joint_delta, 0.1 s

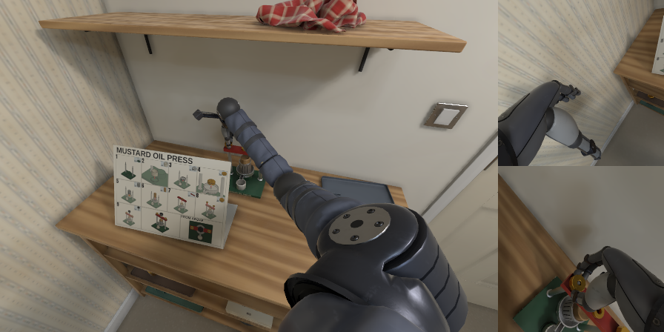R joints 44 34 -5 71 9 -85 34, 643 -514 189, 0 1 -100, 71 -71 -1, 23, tips 13 26 124, 24 64 125, 6 64 124, -10 41 59, -21 40 54. L joints 88 51 -55 105 68 -98 45, 556 253 428, 0 0 -100, -100 0 0, 96, tips 15 12 123, 21 -106 124, 4 -106 125, -13 -107 122, -28 -104 102. Torso joints 800. Base. Head -47 41. Camera 107 -62 669, 51 -55 -66, -73 -68 0

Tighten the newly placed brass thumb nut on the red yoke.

R574437471403323402744485t504524492i498488496m500490496r500501498l500501498 L500499499499499500500500 B500500500 E501500
